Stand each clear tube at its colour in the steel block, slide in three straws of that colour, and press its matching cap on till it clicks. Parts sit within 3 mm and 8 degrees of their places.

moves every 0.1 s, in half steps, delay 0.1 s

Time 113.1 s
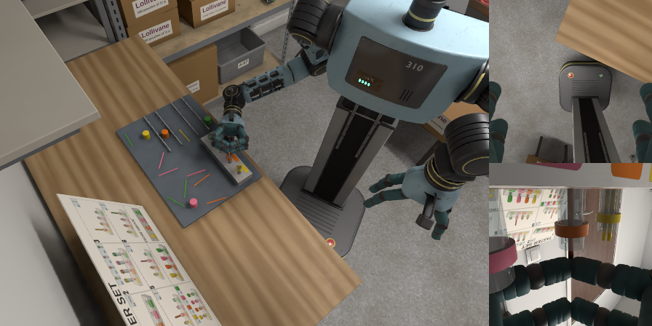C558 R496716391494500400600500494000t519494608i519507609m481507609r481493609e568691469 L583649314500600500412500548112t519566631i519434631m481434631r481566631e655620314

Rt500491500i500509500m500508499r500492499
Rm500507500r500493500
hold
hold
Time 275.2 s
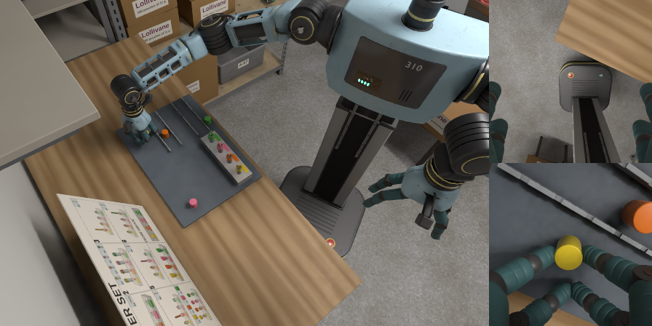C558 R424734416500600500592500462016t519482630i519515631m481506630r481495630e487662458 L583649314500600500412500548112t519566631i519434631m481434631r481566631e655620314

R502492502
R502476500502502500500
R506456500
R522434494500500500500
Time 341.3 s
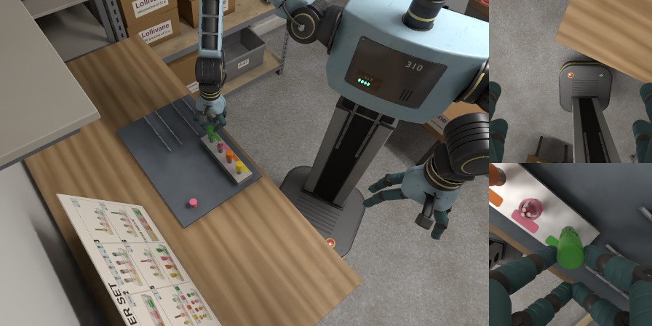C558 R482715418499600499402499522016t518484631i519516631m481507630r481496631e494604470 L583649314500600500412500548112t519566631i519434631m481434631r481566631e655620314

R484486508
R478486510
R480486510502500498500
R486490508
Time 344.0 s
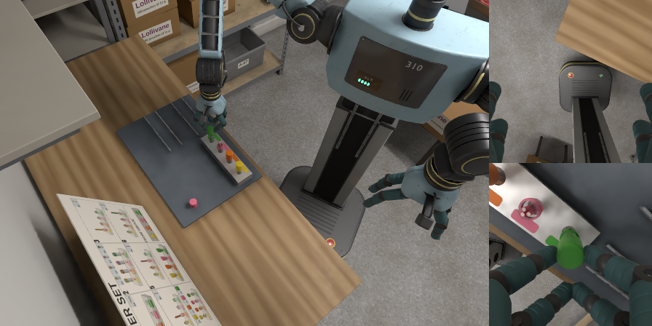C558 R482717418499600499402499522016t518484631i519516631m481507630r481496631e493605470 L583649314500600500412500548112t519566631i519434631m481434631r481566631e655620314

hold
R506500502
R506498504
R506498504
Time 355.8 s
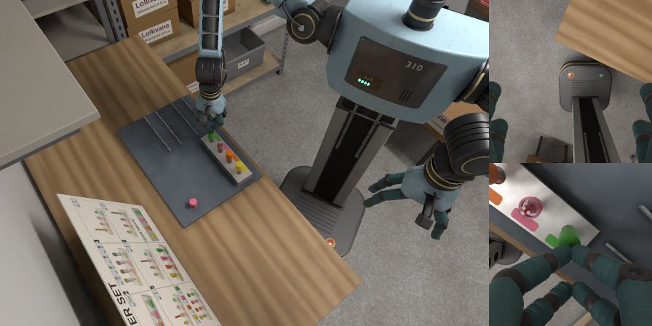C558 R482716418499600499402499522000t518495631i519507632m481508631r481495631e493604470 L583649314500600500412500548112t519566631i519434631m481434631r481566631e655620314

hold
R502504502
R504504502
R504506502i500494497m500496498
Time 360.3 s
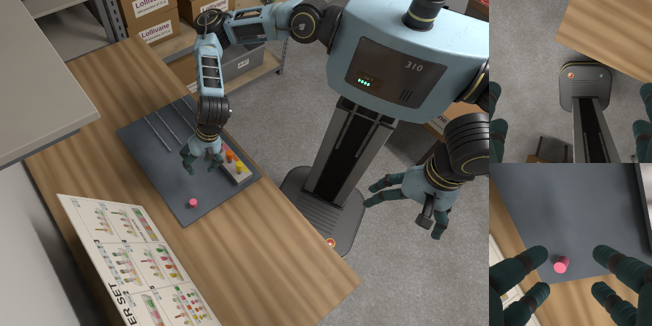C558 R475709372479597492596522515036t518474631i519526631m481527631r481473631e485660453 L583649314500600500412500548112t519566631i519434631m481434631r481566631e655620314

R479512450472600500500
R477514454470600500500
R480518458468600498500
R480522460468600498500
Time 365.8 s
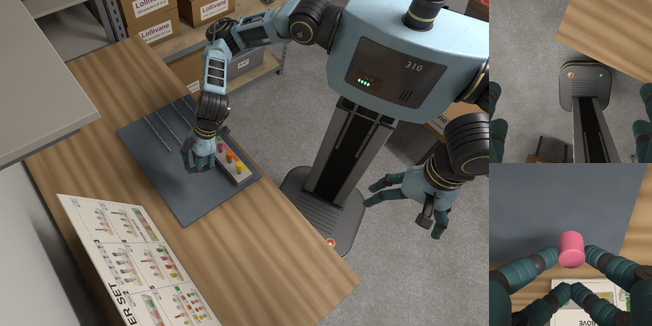C558 R474709379477594476568498427016t518485630i519517631m481505630r481495630e495667468 L583649315500600500412500548112t519566631i519434631m481434631r481566631e655620314

R550490629502438502500
R543502626502442504500
R533510604502452504500
R521514572502466504500
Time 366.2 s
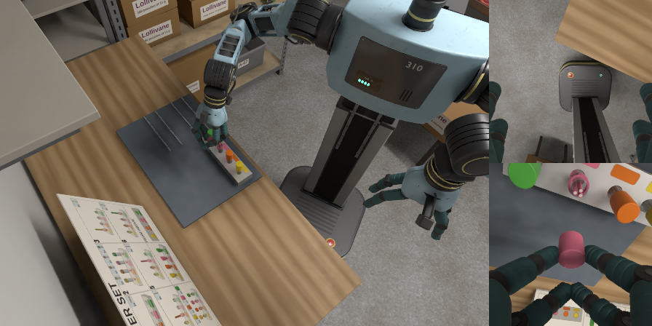C558 R482708399485594469589499454016t518485630i519517631m481505630r481495630e515669487 L583649314500600500412500548112t519566631i519434631m481434631r481566631e655620314

R512514540
R506512518
hold
hold
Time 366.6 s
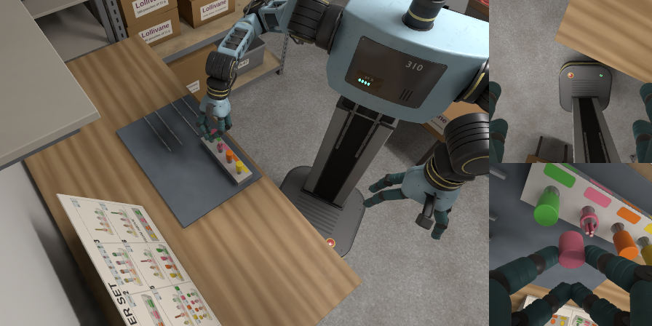C558 R483711403487594468592500461016t518485630i519517631m481505630r481495630e520669491 L583649314500600500412500548112t519566631i519434631m481434631r481566631e655620314

R502500504500500500500
hold
hold
R506500498498500496500
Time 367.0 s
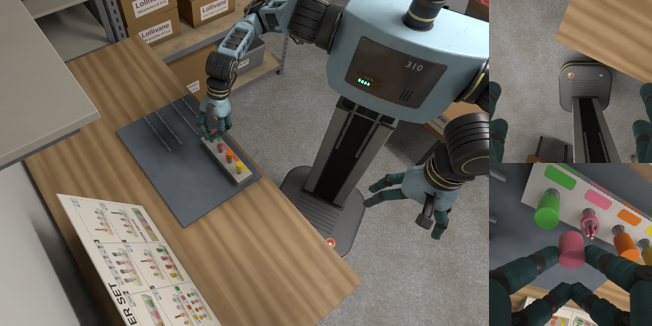C558 R483711404487594468592500461016t518485630i519517631m481505630r481495630e521669491 L583649314500600500412500548112t519566631i519434631m481434631r481566631e655620314

R508504494496500490500
R512508490492500482500
R514510486490498476500
R514508488490498478500
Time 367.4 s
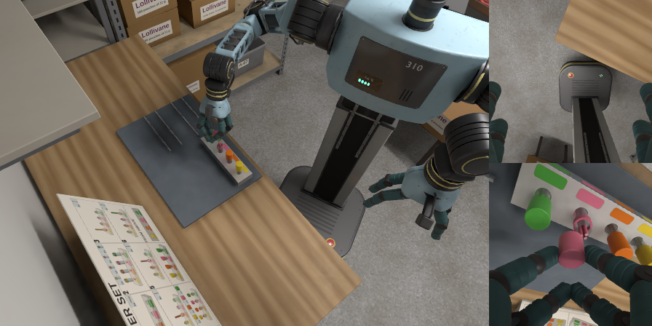C558 R485712402495594465592491461016t518485630i519517631m481505630r481495630e520670490 L583649314500600500412500548112t519566631i519434631m481434631r481566631e655620314

R512506490492500484500
hold
R506500498498500496500
hold
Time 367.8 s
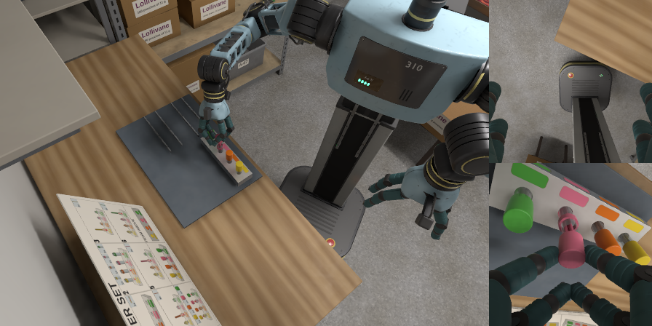C558 R486713401502592462591483462016t518485630i519517631m481505630r481495630e520671489 L583649314500600500412500548112t519566631i519434631m481434631r481566631e655620314

hold
hold
R500502502498500498500
R500506500498500496500t500511496i500479491
R500510500498500494500
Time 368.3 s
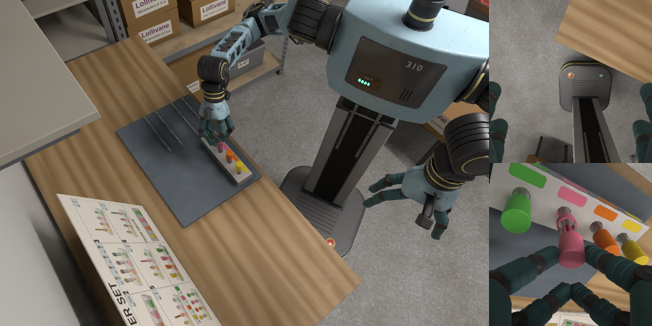C558 R486713401503592462591482462016t518485630i519517631m481505630r481495630e520671489 L583649314500600500412500548112t519566631i519434631m481434631r481566631e655620314

R500512500498500494500
R500512502
R500510504
R500508504
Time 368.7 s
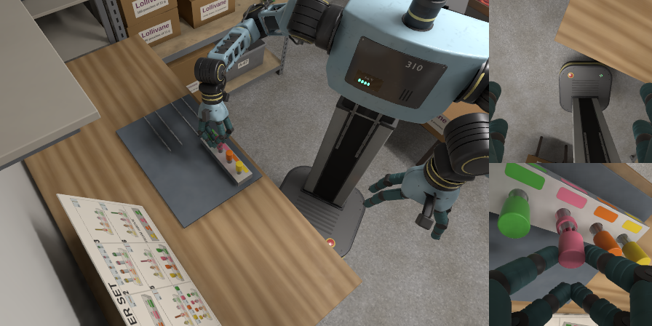C558 R486715400505592461590479462016t518485630i519517631m481505630r481495630e520672489 L583649314500600500412500548112t519566631i519434631m481434631r481566631e655620314

R500506502
R500506502
hold
R504502500
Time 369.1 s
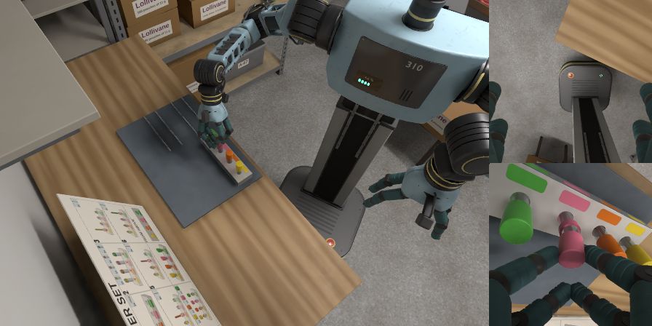C558 R485717401505592461590479462016t518485630i519517631m481505630r481495630e521672489 L583649314500600500412500548112t519566631i519434631m481434631r481566631e655620314

hold
R508500500
R508500500
hold
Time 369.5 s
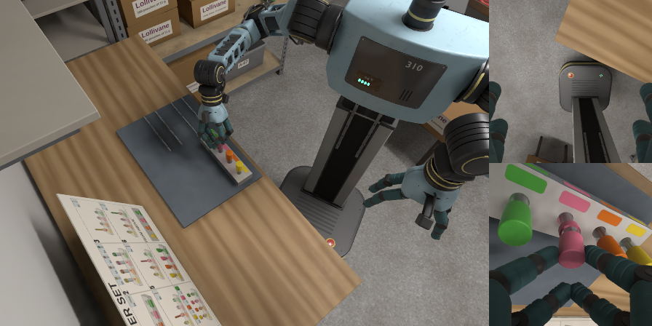C558 R486717401505592461590479462016t518485630i519517631m481505630r481495630e521672489 L583649314500600500412500548112t519566631i519434631m481434631r481566631e655620314

R506502498502500504500
R506502498504500512500
R508502498508500520500
R508502500510500524500e494488506
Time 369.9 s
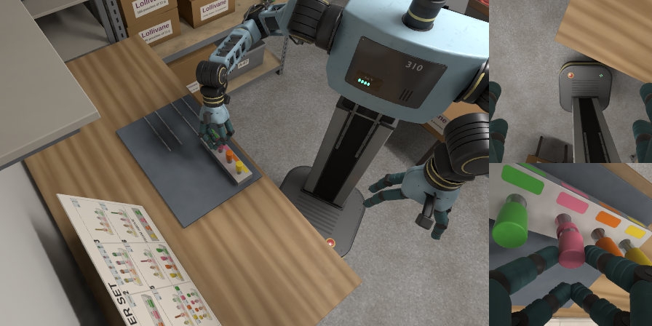C558 R487718400502592462591482462016t518485630i519517631m481505630r481495630e521672489 L583649314500600500412500548112t519566631i519434631m481434631r481566631e655620314

R508504498510500524500e492488504
R508502500506500518500e492490502
R506502500504500512500e496496502
hold
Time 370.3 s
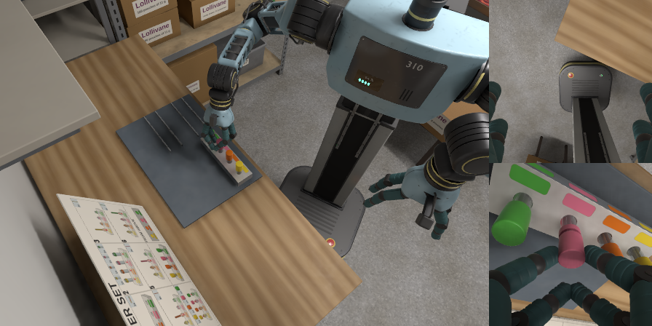C558 R487718400491594467592496462016t518485630i519517631m481505630r481495630e520670490 L583649314500600500412500548112t519566631i519434631m481434631r481566631e655620314

hold
R502498500500500500500
hold
Rt500508497i500483493m500488494r500512494
Rt500503499i500494498m500496498r500504498
Rt500499500i500501500m500501500r500499500
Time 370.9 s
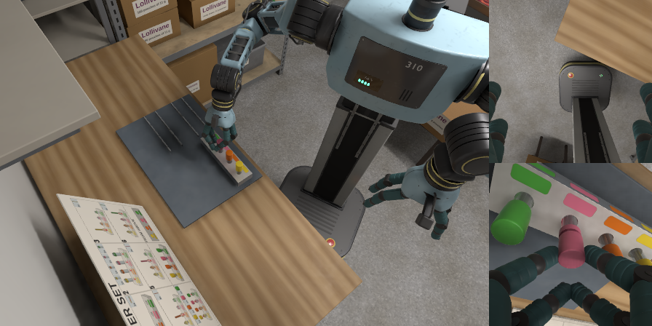C558 R487718400489594467592497461018t518484631i519518631m481507630r481494630e520670490 L583649314500600500412500548112t519566631i519434631m481434631r481566631e655620314

Rt500497500i500503500m500503500r500497500
Rt500495500i500505500m500505500r500495500
Rt500492500i500508499m500513500r500486500
Ri500505500m500513501r500487501
Rt500499501i500501500r500489501
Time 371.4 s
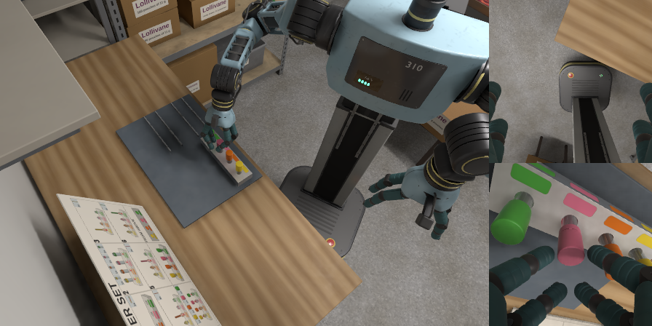C558 R487718400489594467592497461031t518477631i519524631m481516630r481484631e520670490 L583649314500600500412500548112t519566631i519434631m481434631r481566631e655620314

Ri500498500
Rt500502500m500503500
R502498502m500502500
R502492502r500499500
R502488502
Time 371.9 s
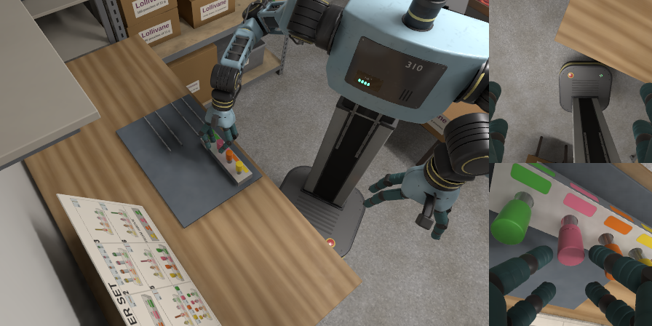C558 R487718400489594467592497461028t518478631i519523631m481522631r481479631e520670490 L583649314500600500412500548112t519566631i519434631m481434631r481566631e655620314

R502482502
R502478502
R502480502
R504484502
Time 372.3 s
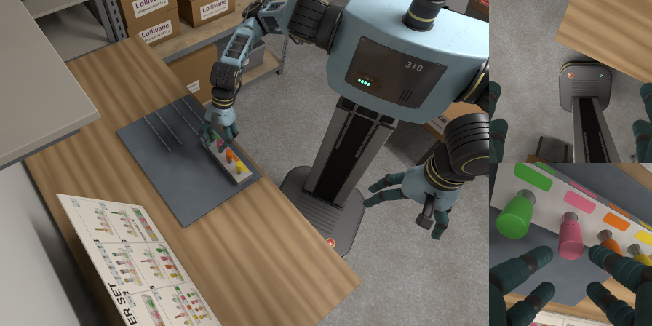C558 R487715400489594467592497461028t518478631i519523631m481522631r481478631e520670490 L583649314500600500412500548112t519566631i519434631m481434631r481566631e655620314

R502490500
hold
hold
hold
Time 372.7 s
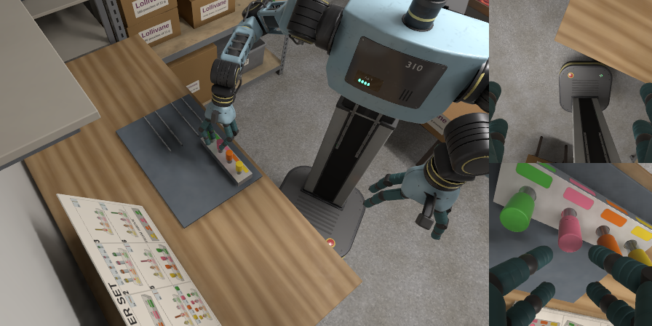C558 R487714400489594467592497461028t518478631i519523631m481522631r481478631e519670490 L583649314500600500412500548112t519566631i519434631m481434631r481566631e655620314

Rt500504500i500496500m500496500r500505500
hold
Rt500504500i500496500m500496500r500505500
Rt500504500i500496500m500496500r500505500
Rt500504500i500496500m500496500r500505500
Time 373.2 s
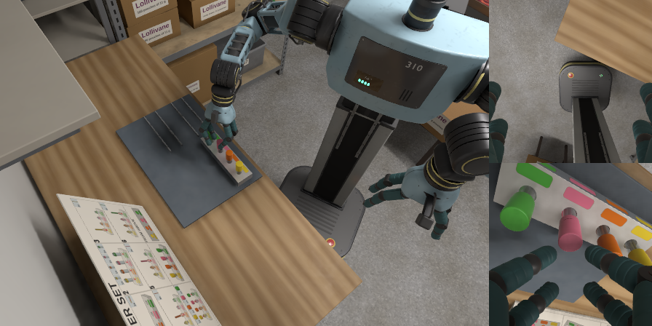C558 R487714400489594467592497461021t518482631i519519631m481519631r481482631e519670490 L583649314500600500412500548112t519566631i519434631m481434631r481566631e655620314

Rt500504500i500496500m500496500r500505500
Rt500504500i500496500m500496500r500505500
Rt500504500i500496500m500496500r500505500
Rt500504500i500496500m500496500r500505500
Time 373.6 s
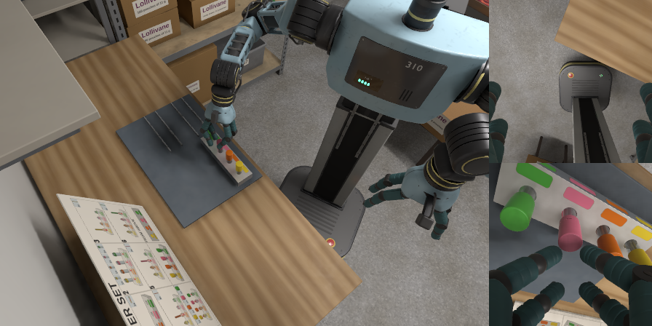C558 R487714400489594467592497461012t518487631i519515631m481514631r481488631e519670490 L583649314500600500412500548112t519566631i519434631m481434631r481566631e655620314

Rt500504500i500496500m500496500r500505500
Rt500504500i500496500m500496500r500505500
Rt500504500i500496500m500496500r500505500
Rt500504500i500501500m500498500r500503500
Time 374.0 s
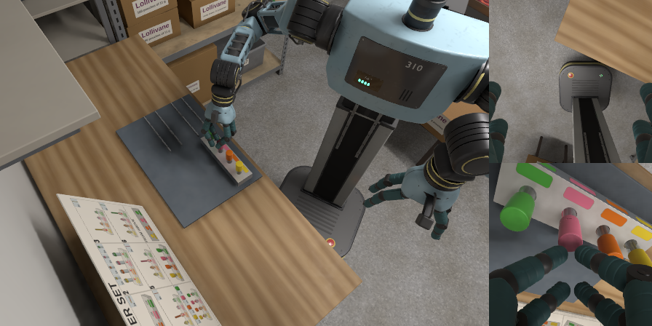C558 R487714400489594467592497461002t518491631i519510631m481510631r481493631e519670490 L583649314500600500412500548112t519566631i519434631m481434631r481566631e655620314

Rt500501500i500499500r500502499
Rt500504498i500493497m500493497r500508496
R502500502t500506497i500487495m500488495r500513494
Rt500507496i500487494m500486494r500514493
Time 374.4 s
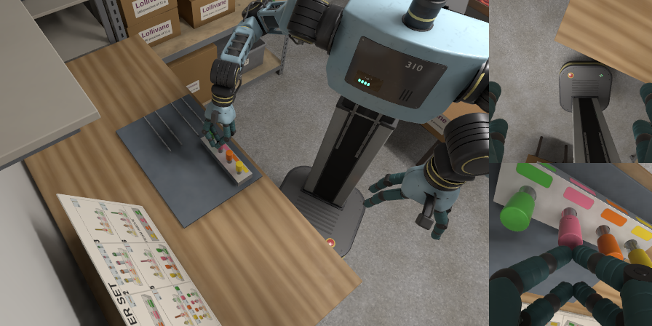C558 R487714400489594467592497461000t518495630i519507630m481508631r481496631e519670490 L583649314500600500412500548112t519566631i519434631m481434631r481566631e655620314

Rt500504498i500492497m500491496r500509496
R502500500t500501499i500497499m500496498r500504498
R500502500t500501500i500498499
Rt500501500m500496498r500504498
R502504502m500496498r500504498
R502504502
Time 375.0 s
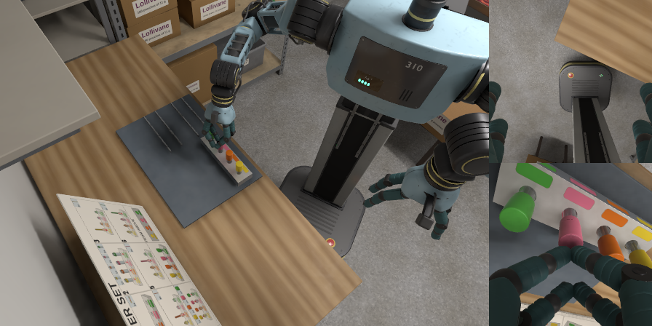C558 R487714400489594467592497461000t518494630i519507630m481509631r481496631e519670489 L583649314500600500412500548112t519566631i519434631m481434631r481566631e655620314

R502506502
R502506502t500503499i500495498m500494498r500505497
R502508502t500506498i500490496m500490496r500510495
R502510500t500506497i500489495m500488495r500512494
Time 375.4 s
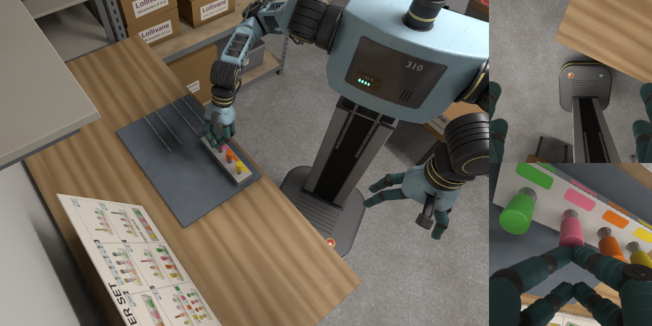C558 R487715400489594467592497461000t518495630i519507630m481509630r481496630e520670490 L583649314500600500412500548112t519566631i519434631m481434631r481566631e655620314

R502510500
Rt500506497
R502502502
R502496502i500489495m500488494r500512494
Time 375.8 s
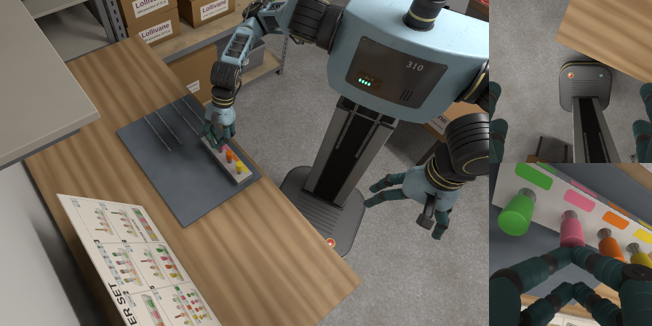C558 R487715400489594468592498461000t518495629i519507630m481508630r481496630e519670489 L583649314500600500412500548112t519566631i519434631m481434631r481566631e655620314

R502486502
R502474500
R502468502
R502472502
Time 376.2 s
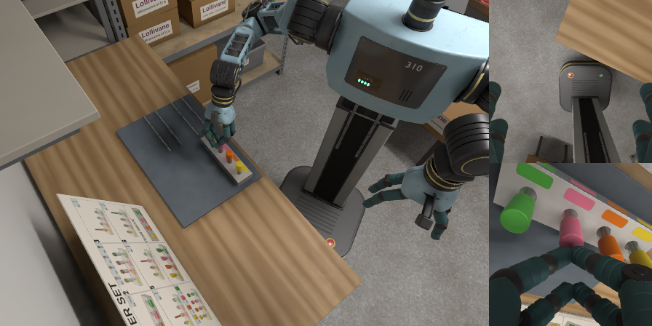C558 R487713400489594468592497461000t518495630i519506630m481508630r481496630e519670489 L583649314500600500412500548112t519566631i519434631m481434631r481566631e655620314

R502482500
R502490500
hold
hold
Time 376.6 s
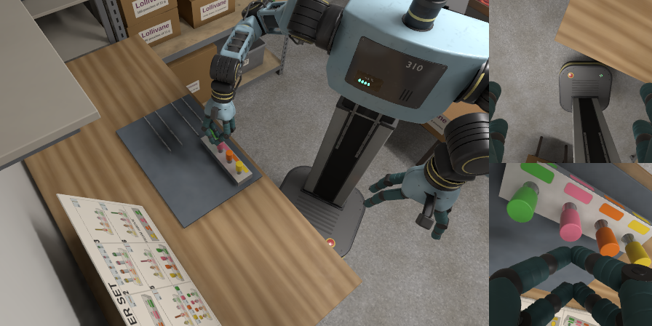C558 R487710400489594467592497461000t518495630i519506630m481508630r481496630e519670489 L583649314500600500412500548112t519566631i519434631m481434631r481566631e655620314

Rt500501500i500498500m500496499r500504499
Rm500497499r500503499
R502496504t500496501i500502500m500501500r500499500
R498492510t500481503i500518502m500517502r500482502
R494484520t500468502i500535501m500535501r500466502
R490474532t500466501i500539500m500539500r500460500
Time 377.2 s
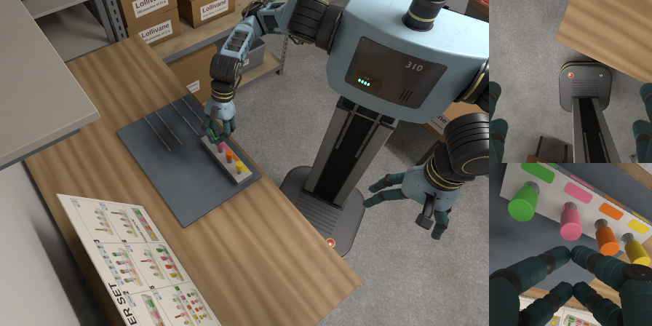C558 R487709401489594467592497462013t518485632i519514631m481515632r481489632e520670490 L583649314500600500412500548112t519566631i519434631m481434631r481566631e655620314

R485462548t500472498r500467498e538512508
R479452564m500515498e546516507
R471446578r500491498
R467444588
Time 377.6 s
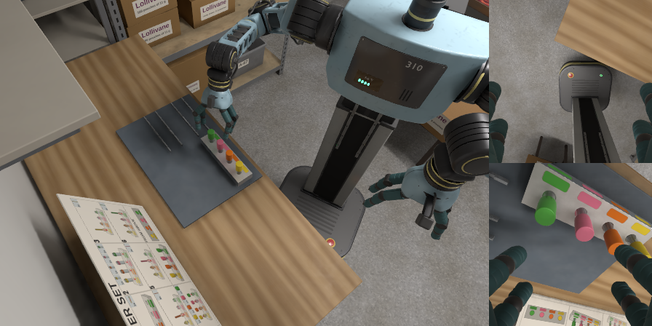C558 R484703409489594467592497462079t518452631i519547631m481548631r481453631e527672492 L583649314500600500412500548112t519566631i519434631m481434631r481566631e655620314

R465442592i500501500r500499500
R467444594
R469448586
R473456574
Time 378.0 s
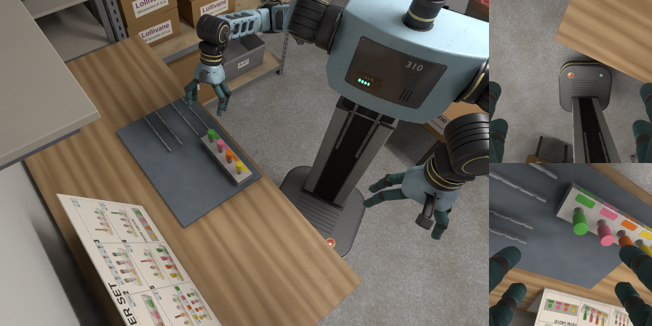C558 R478694424489594467592497462081t518451631i519549631m481549631r481451631e533671494 L583649314500600500412500548112t519566631i519434631m481434631r481566631e655620314

R481466556
R486476538
R492486524
hold
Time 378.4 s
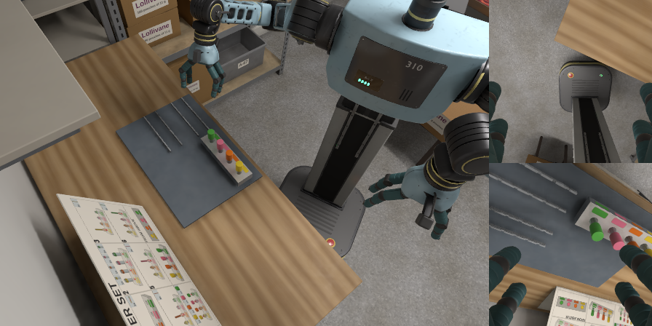C558 R474688433489594467592497462081t518451631i519549631m481549631r481451631e534671494 L583649314500600500412500548112t519566631i519434631m481434631r481566631e655620314

hold
hold
hold
hold
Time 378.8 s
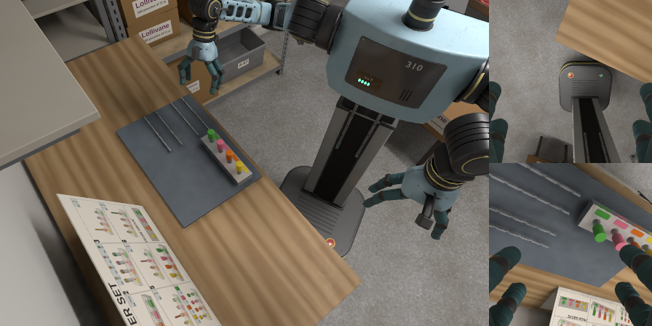C558 R474688434489594467592497462081t518451631i519549631m481549631r481451631e534670494 L583649314500600500412500548112t519566631i519434631m481434631r481566631e655620314

hold
hold
hold
hold
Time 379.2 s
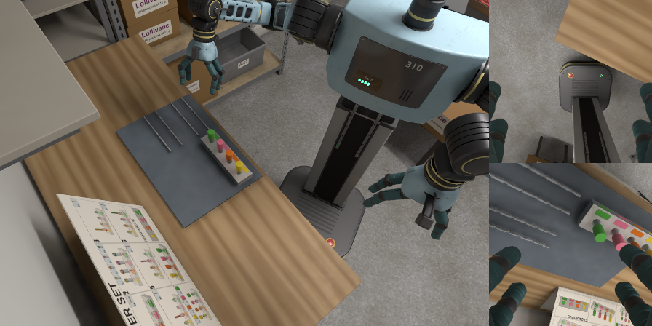C558 R474688434489594467592497461081t518451631i519549631m481549631r481451631e534670494 L583649314500600500412500548112t519566631i519434631m481434631r481566631e655620314

hold
hold
hold
hold
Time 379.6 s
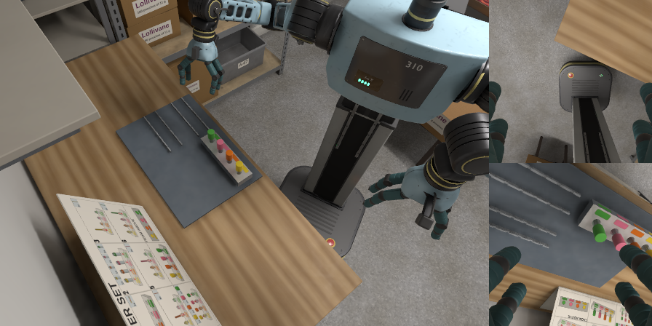C558 R474688434489594467592497461081t518451631i519549631m481549631r481451631e534670494 L583649314500600500412500548112t519566631i519434631m481434631r481566631e655620314

done
